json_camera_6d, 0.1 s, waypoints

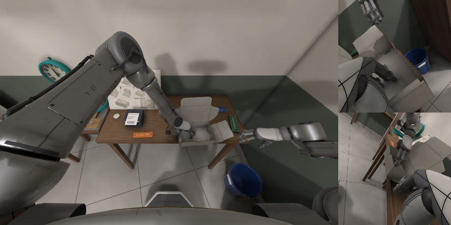R 468 179 647, -13 61 78, -93 -35 13, 99, tips 9 -5 134, 25 108 136, 6 111 136, -11 110 131. L 92 156 741, -3 66 75, -100 0 -4, 95, tips 10 2 134, 24 -102 135, 7 -117 134, -11 -104 132. Base. Head 0 49. Camera 1479, 0 -66 -75
{"right": {"position": [0.468, 0.179, 0.647], "rotation": [-0.353, 0.705, -0.615, -0.927, -0.354, 0.126], "gripper": 0.099, "thumb": [0.009, -0.005, 0.134], "index": [0.025, 0.108, 0.136], "middle": [0.006, 0.111, 0.136], "ring": [-0.011, 0.110, 0.131]}, "left": {"position": [0.092, 0.156, 0.741], "rotation": [0.022, 0.753, -0.657, -0.999, -0.003, -0.036], "gripper": 0.095, "thumb": [0.010, 0.002, 0.134], "index": [0.024, -0.102, 0.135], "middle": [0.007, -0.117, 0.134], "ring": [-0.011, -0.104, 0.132]}, "base": [0.000, 0.000, 0.000], "head": [0.000, 0.850]}

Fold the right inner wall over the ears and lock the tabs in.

{"right": {"position": [0.471, 0.167, 0.653], "rotation": [-0.303, 0.716, -0.629, -0.943, -0.322, 0.087], "gripper": 0.094, "thumb": [0.009, -0.007, 0.133], "index": [0.025, 0.108, 0.136], "middle": [0.006, 0.109, 0.136], "ring": [-0.011, 0.109, 0.131]}, "left": {"position": [0.089, 0.162, 0.746], "rotation": [0.020, 0.750, -0.661, -0.998, -0.028, -0.063], "gripper": 0.079, "thumb": [0.010, 0.001, 0.134], "index": [0.026, -0.104, 0.135], "middle": [0.006, -0.099, 0.136], "ring": [-0.011, -0.104, 0.132]}, "base": [0.000, 0.000, 0.000], "head": [-0.004, 0.850]}
